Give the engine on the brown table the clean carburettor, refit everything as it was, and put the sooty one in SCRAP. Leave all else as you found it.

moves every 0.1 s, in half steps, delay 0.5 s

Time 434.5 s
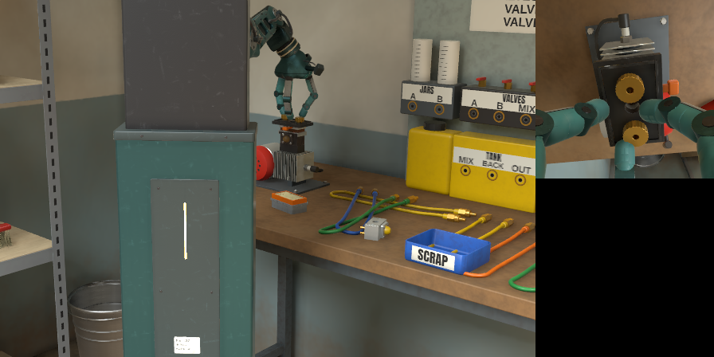C514 R515579741500600501402500479036t500476652i520512652m473516654e481527673

R492500539
R499500535t500506499m499501501
R508500514t500507498
R516498491t500503499
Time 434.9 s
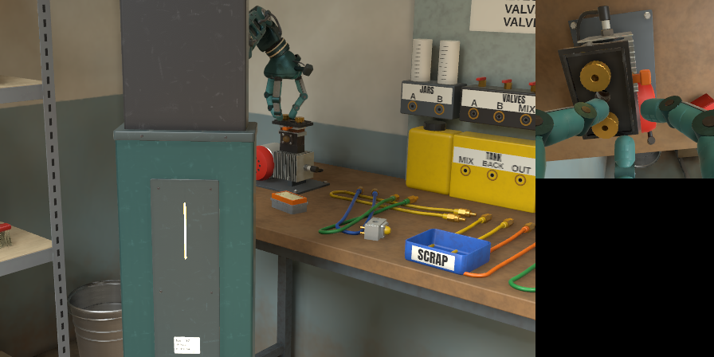C514 R509579739500600500402500479032t500475652i521512653m480512652e478529671

R520500482t500500499
R516500484t500499501
Rt500499501
R502502499
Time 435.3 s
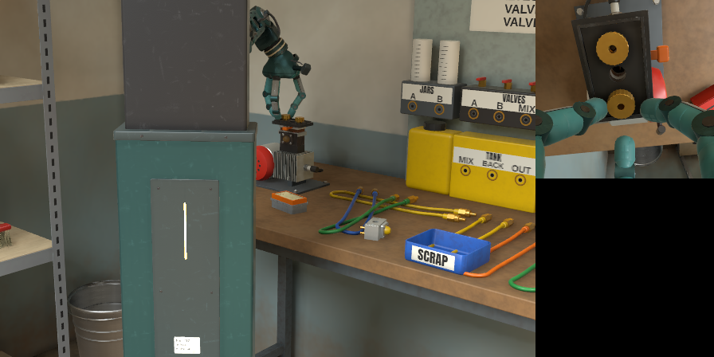C514 R508580746500600500402500479032t500475653i521512653m479512652e478525677

R498502501
hold
R498498501
R489498513
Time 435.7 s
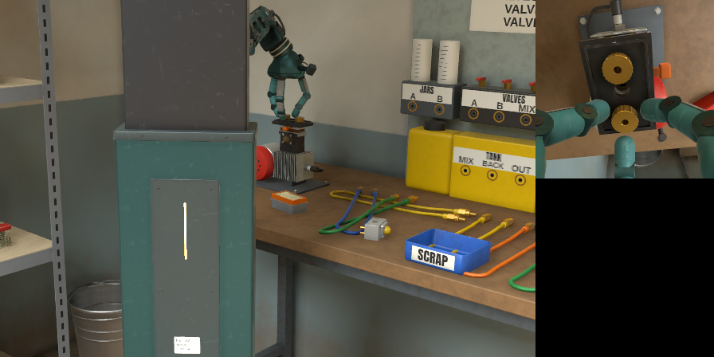C514 R512579743500600500402500478032t500476652i521512653m479512653e479526675

R482498524
R496500525
R516500516
R531500501
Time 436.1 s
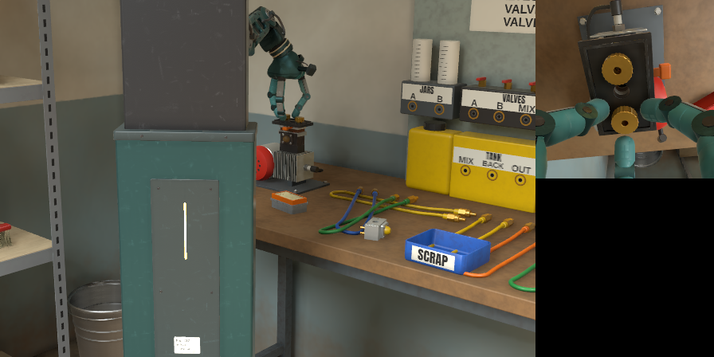C514 R511580743500600500402500478032t500476653i521512653m479512653e479526675

R538500490i496497498
R534500478i493496497
R521500472i491495497
R501502469
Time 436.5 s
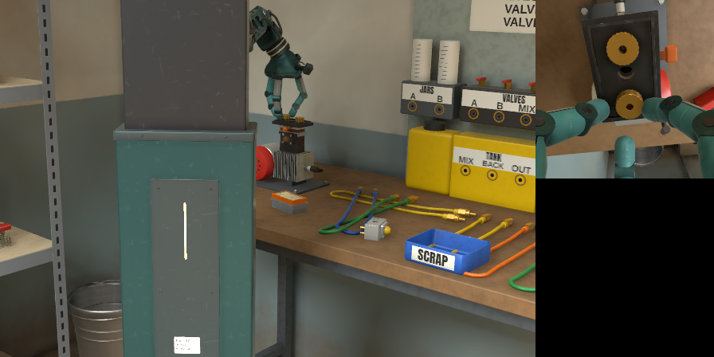C514 R510580747500600500402500479034t500476653i523513653m479512653e479524678

R488500470i499500500
R472500472m502499499
R465502476i502501501
R467502491m508495497
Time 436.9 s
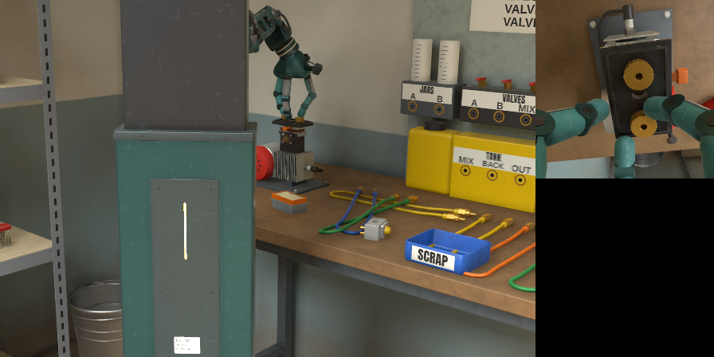C514 R516580744500600500402500479033t500476653i522513652m479512653e481524677

R471500510
R480500525m501499499
R486500536t500501499m499500500
R495500540
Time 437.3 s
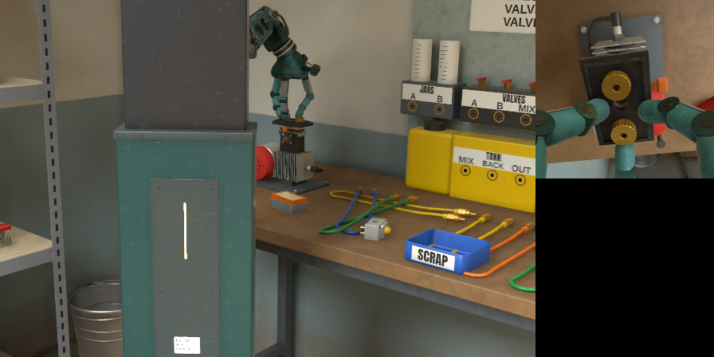C514 R513579740500600501402500479035t500476653i520511652m473516655e480528672

R505500536t500507498
R518500524t500506498
R529498511t500502499
R535498496t500499500
